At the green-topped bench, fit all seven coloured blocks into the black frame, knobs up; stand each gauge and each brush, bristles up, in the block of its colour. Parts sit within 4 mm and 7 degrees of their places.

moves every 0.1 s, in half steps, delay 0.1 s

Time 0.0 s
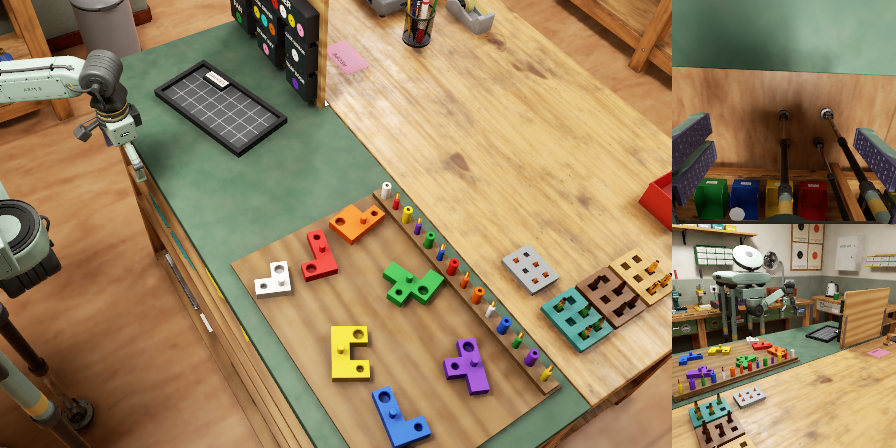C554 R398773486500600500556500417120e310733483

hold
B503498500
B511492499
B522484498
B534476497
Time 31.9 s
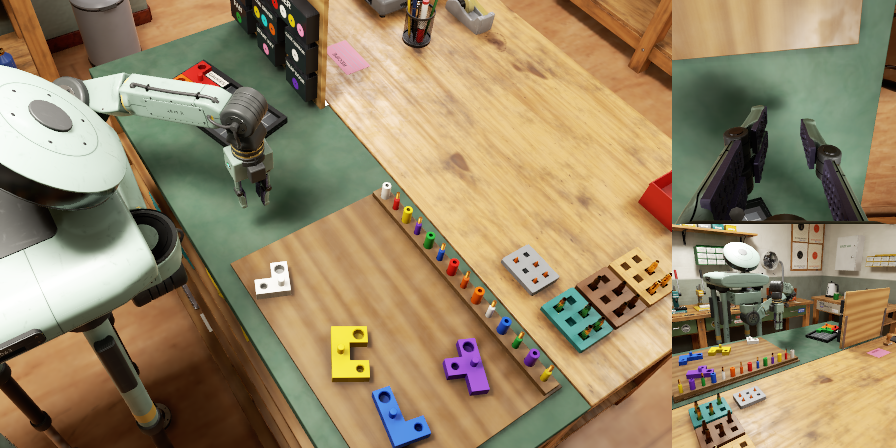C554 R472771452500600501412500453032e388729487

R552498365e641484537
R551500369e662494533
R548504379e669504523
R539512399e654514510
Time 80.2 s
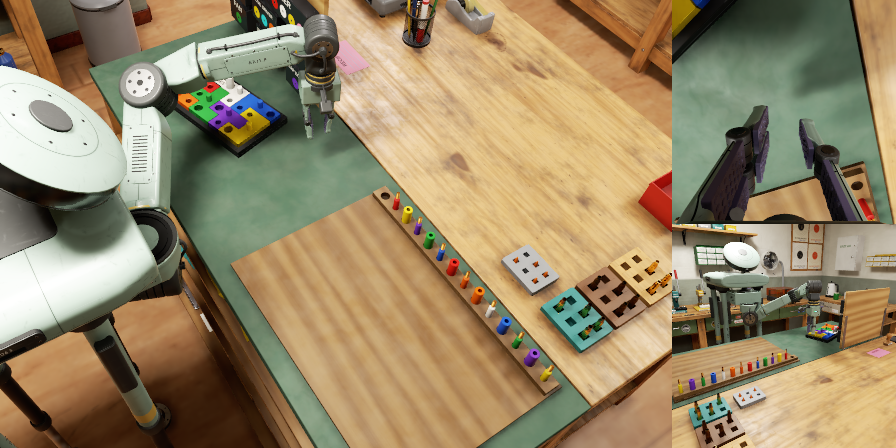C554 R509768504499600500598500519029e422728494

R597500407e588488489
R598500406501498498500e594500488
R598500406e602518489
R600500406498498499500e605514480
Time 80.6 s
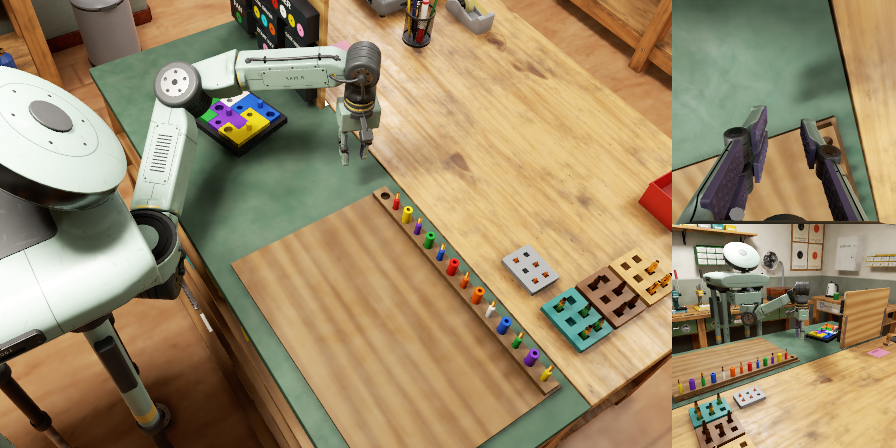C554 R527767487500600501598500521032e443728492

R595504409498498499500e601504468
R589508413501498498500e592500463
R579514425501498498500e579504463
R555520448
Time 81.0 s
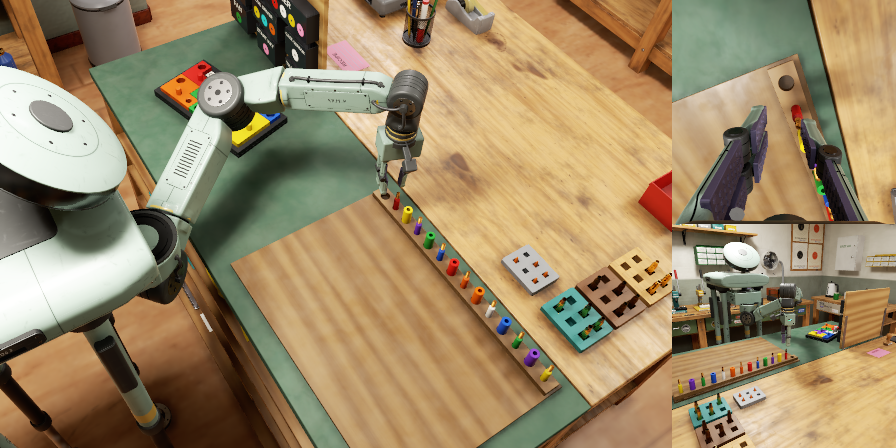C554 R546768469499600500598501522032e462729485

R530524472
R511516491
hold
R500500500
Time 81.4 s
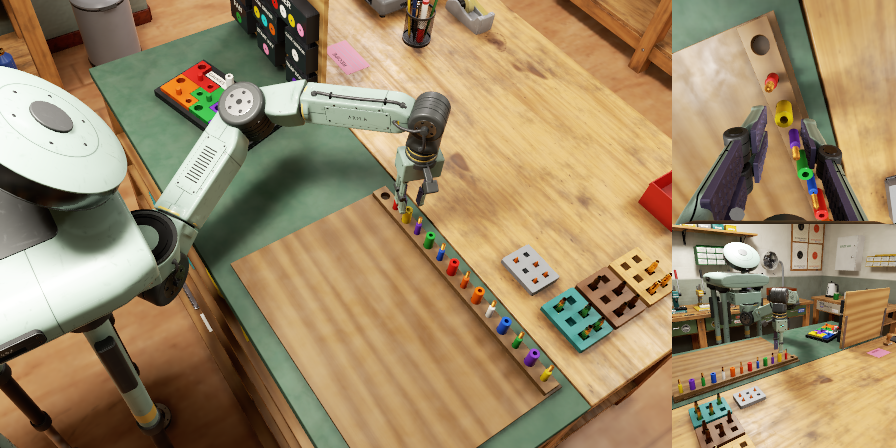C554 R552772463500600500597500522032e466730483

hold
R500504500
R500518500
R500532500
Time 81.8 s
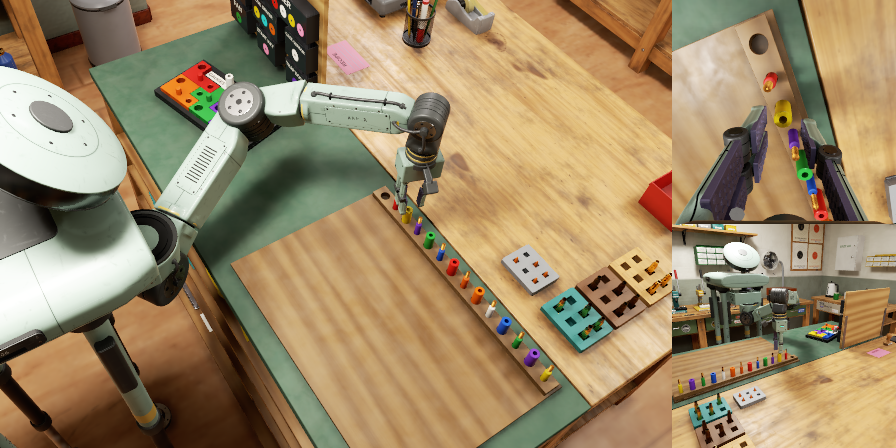C554 R552773463500600500597500522032e466731484

R500534500
R500528500500500500478
R500514500
hold
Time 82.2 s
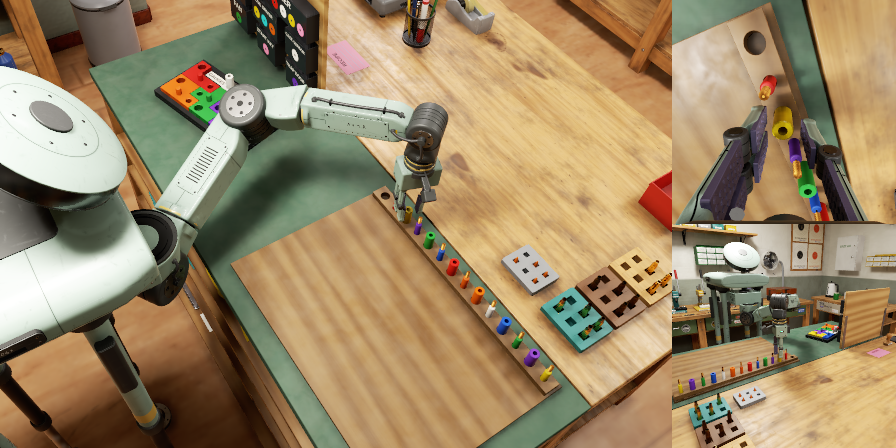C554 R552779463500600500598500522028e466734485

R500500500
hold
hold
hold
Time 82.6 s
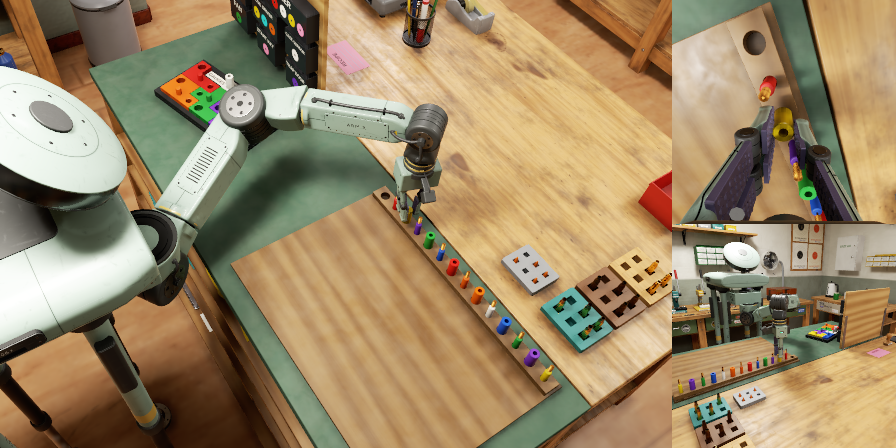C554 R552779463500600500598500522018e466734485

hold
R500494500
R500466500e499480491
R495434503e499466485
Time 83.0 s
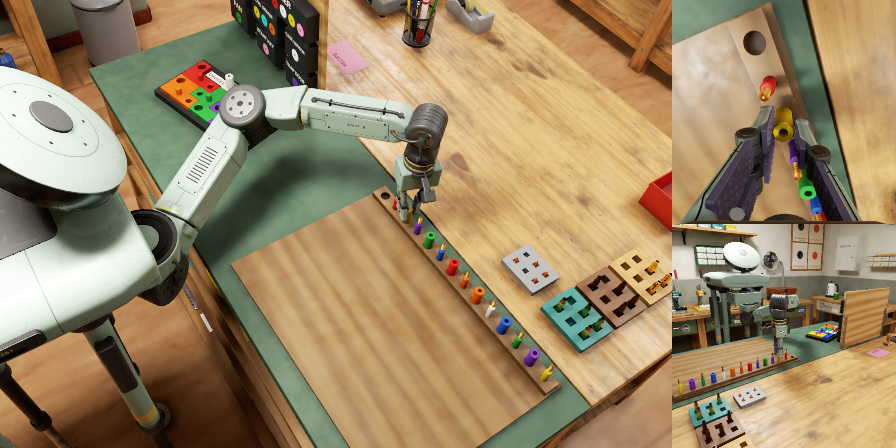C554 R552777463500600500598500522018e466733485

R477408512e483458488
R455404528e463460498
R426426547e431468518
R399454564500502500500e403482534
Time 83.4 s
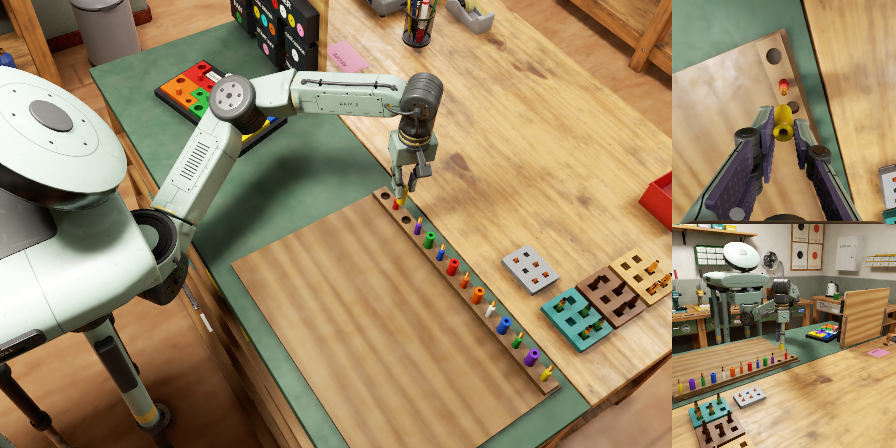C554 R544759468501600500598499522019e458724484

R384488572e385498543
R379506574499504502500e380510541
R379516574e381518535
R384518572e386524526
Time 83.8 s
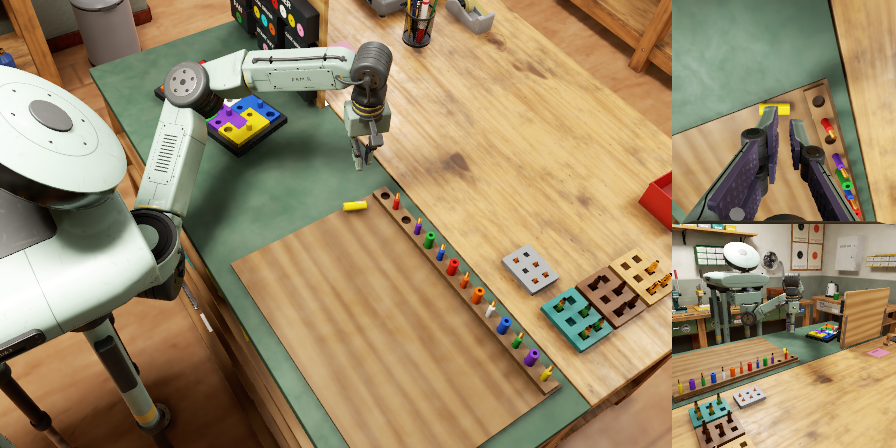C554 R520758483501600500598499520010e434726492

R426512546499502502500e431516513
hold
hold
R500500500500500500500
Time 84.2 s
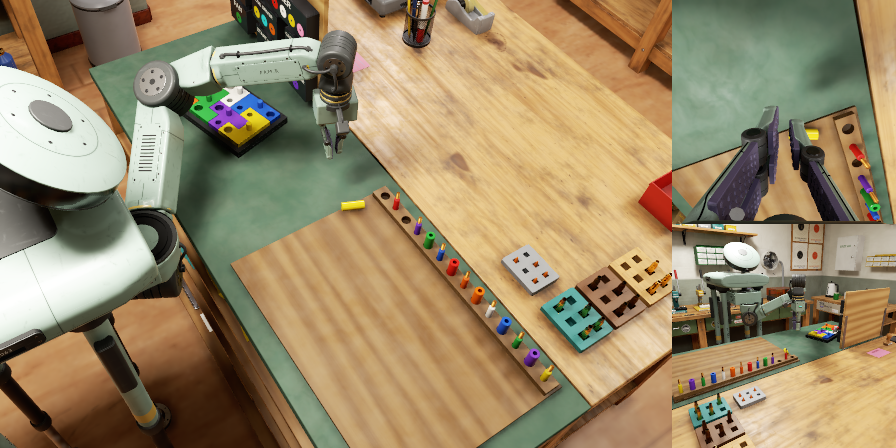C554 R510760489501600500598499519010e425728494

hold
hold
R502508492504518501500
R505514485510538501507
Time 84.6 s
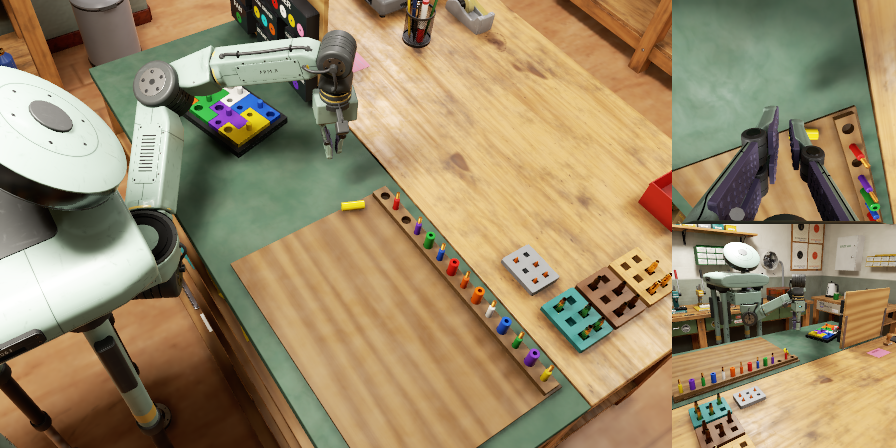C554 R510760489501600501599499515010e424728494

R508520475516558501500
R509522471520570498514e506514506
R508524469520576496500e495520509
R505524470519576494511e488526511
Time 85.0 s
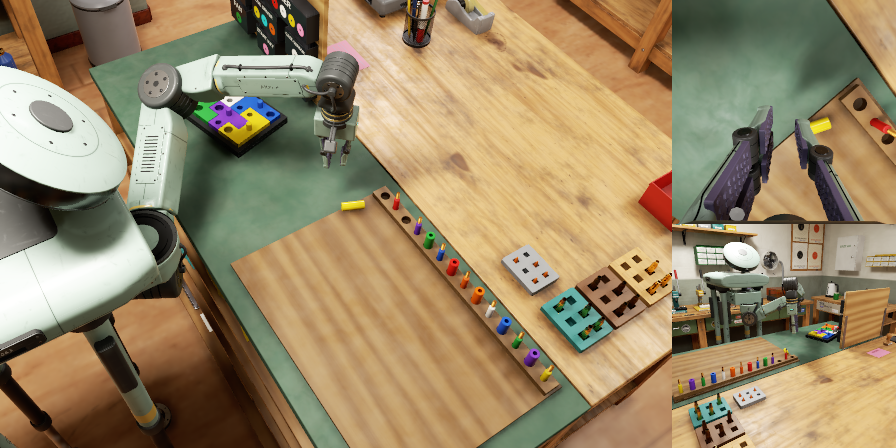C554 R512764483505599513595499468024e425731496

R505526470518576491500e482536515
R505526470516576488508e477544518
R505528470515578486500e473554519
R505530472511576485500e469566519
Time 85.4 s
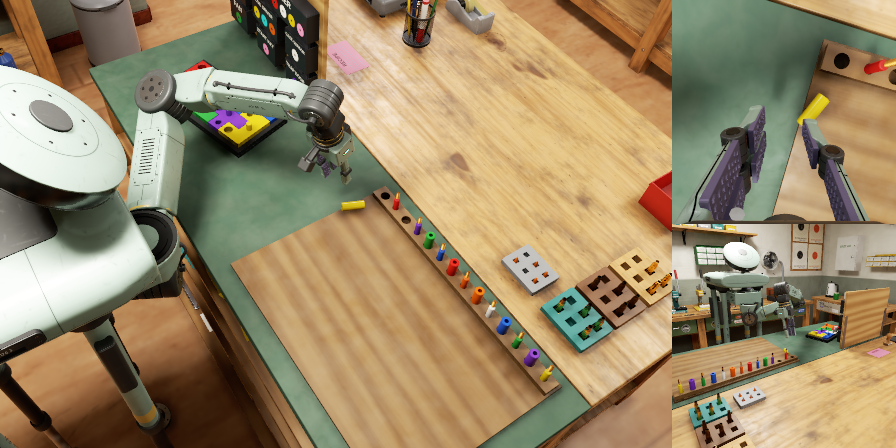C554 R513770477522596518564500424035e421740499

R504532476509574484500e467572517
R502532480507566485500
R503534484504548489500
R501534490502530492500
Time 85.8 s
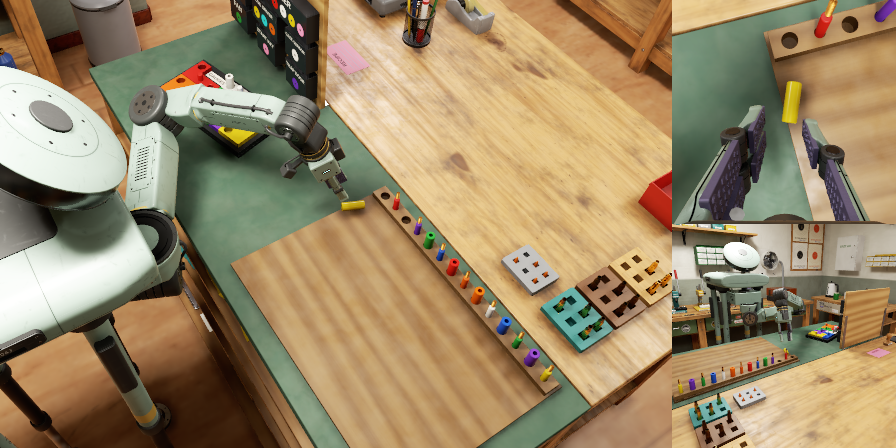C554 R514776472538592509523500403035e415755502

R501522496
R501508498500504500500
R500500500
hold
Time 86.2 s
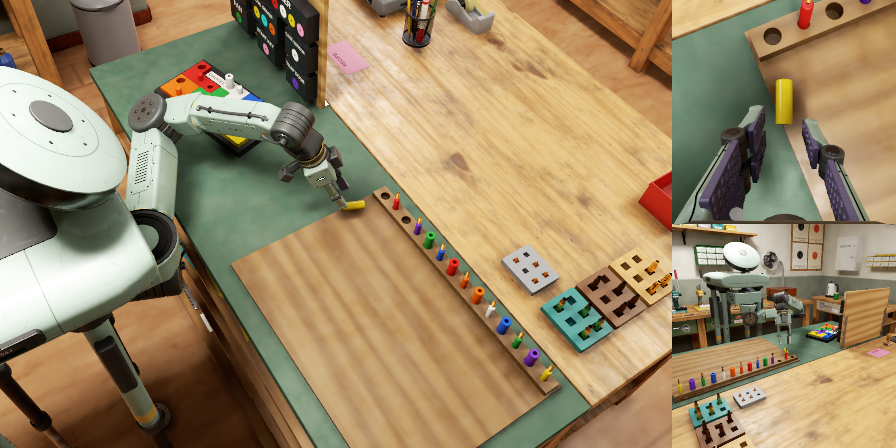C554 R514779472540591507517500402035e414758503

hold
hold
Re490482497
Re478454491
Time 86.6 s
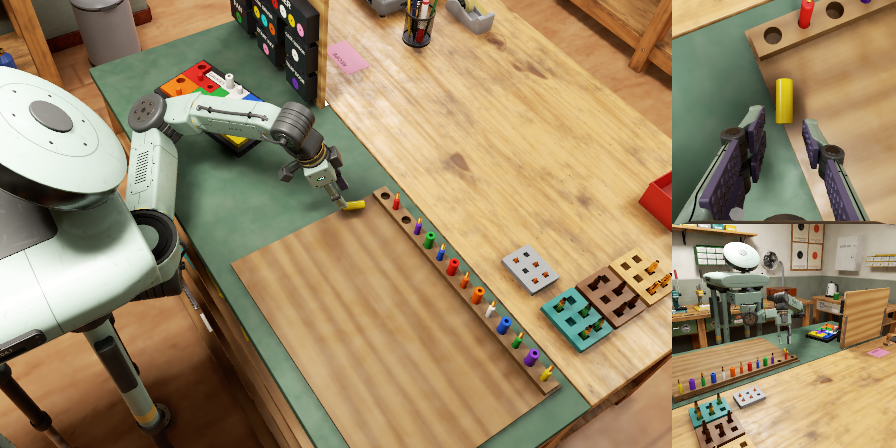C554 R514779472540591507517500402035e413757502

Re467434485
Re466430481
Re468428477
Re473430474
